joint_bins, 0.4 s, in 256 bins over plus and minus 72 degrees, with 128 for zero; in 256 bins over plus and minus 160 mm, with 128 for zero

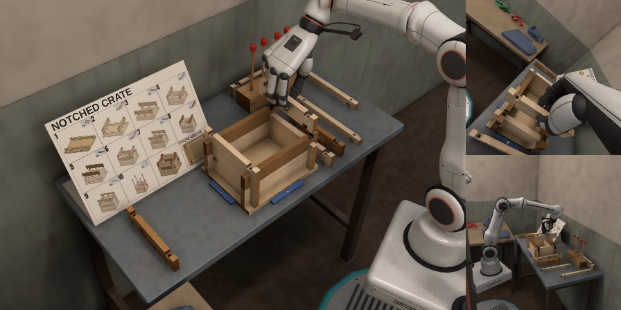R joints 26 11 92 7 101 -135, 548 -91 1021, 1 1 -100, 33 94 2, 10, tips 21 51 176, 33 83 178, 9 82 178, -15 60 80, -31 60 72. Torso joints 401. Base. Camera 134 920 1925, 35 -60 -72, -87 -50 0

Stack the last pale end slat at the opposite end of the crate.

131 130 133 131 124 123 0 128 128 128 128 128 128 128 128 128 128 128 128 128 128 128 128 128 128 128
